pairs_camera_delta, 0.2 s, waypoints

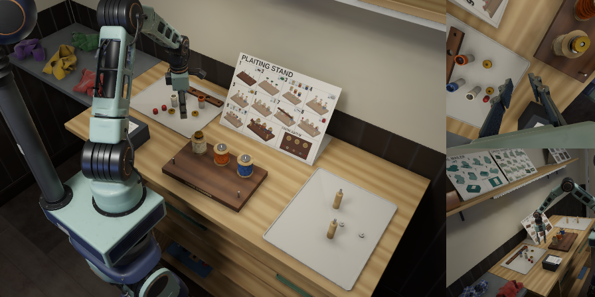R -153 -149 1539, 1 71 70, 14 70 -70, 40. Base. Camera 1103, -1 -71 -71

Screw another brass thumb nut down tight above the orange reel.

position x=-16 y=-15 z=+29 rotation rx=+0.2 ry=-17.6 rz=-17.8 | base forward=+0 left=+0 turn_left=+0.0
